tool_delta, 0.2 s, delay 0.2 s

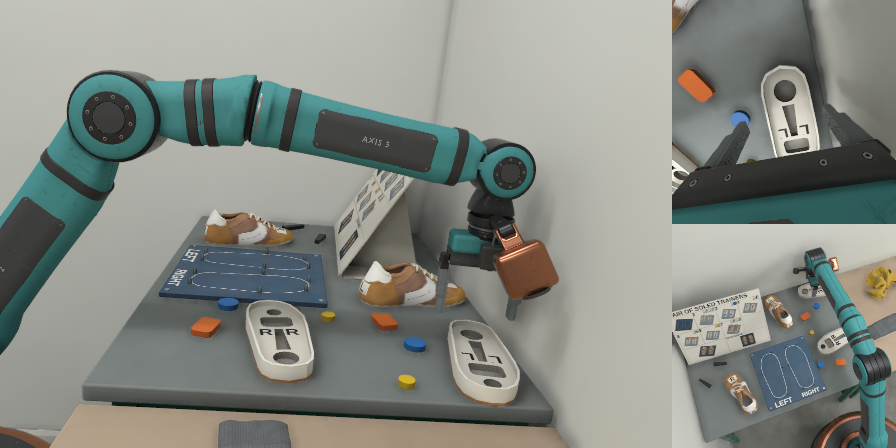R 256 320 814, 0 100 0, 100 0 -4, 102. Camera 394, 2 24 97, 99 -10 0

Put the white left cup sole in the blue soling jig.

R455504510500500501500
